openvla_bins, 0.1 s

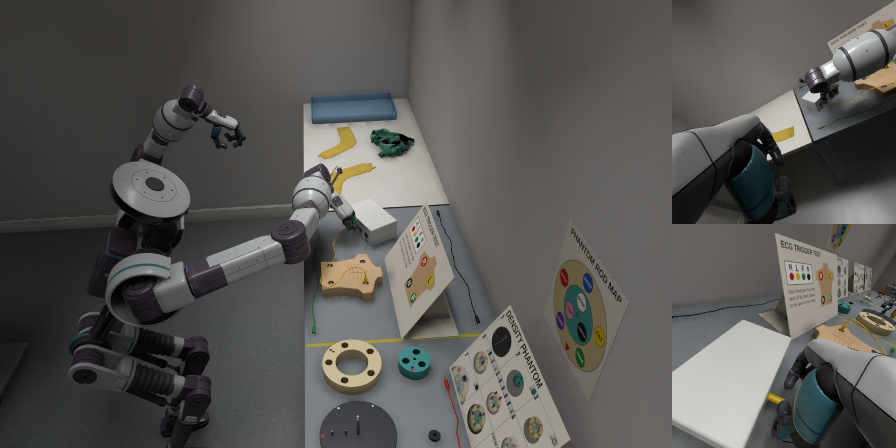R 56 5 2209, 23 64 73, 53 55 -65, 9, tips 25 37 133, 26 79 135, 9 54 93. L -436 -315 2201, 4 81 59, -97 17 -18, 9, tips 24 -37 133, 26 -79 135, 8 -54 93. Base. Camera 1357, -3 -81 -59

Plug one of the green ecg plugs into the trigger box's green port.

123 119 123 127 124 122 20 128 128 128 128 128 128 128 128 128 128 128 128 128 128 128 19 128 128 128 128 128 128 128 128 128 128 128 128
